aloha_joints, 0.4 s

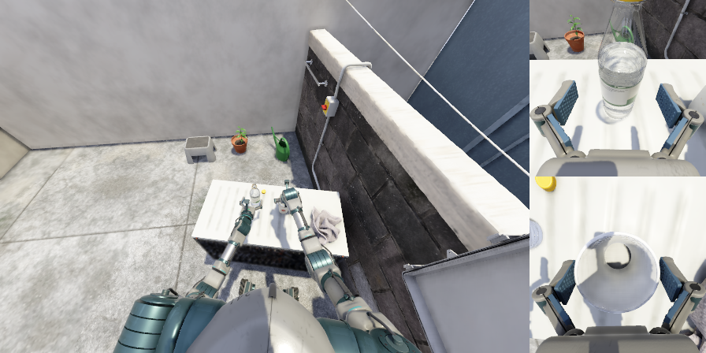R joints 39 -8 -24 58 2 -73 15, 630 -34 722, 37 6 -93, 17 -98 1, 96. L joints 8 4 -16 83 -33 -19 40, 608 157 736, 95 -5 -30, -5 -100 0, 96. Torso joints 358. Base. Head 8 52. Camera 85 12 1655, 61 8 -79, 14 -99 0
[0.144, 0.067, -0.276, 1.446, -0.568, -0.336, 0.698, 1.00, 0.681, -0.135, -0.413, 1.011, 0.038, -1.272, 0.258, 1.00, 0.358, 0.000, 0.000, 0.000, 0.139, 0.908]

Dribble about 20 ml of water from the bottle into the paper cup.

[0.162, 0.048, -0.264, 1.406, -0.585, -0.314, 0.701, 1.00, 0.664, -0.127, -0.414, 1.078, 0.038, -1.320, 0.257, 1.00, 0.358, 0.000, 0.000, 0.000, 0.139, 0.908]
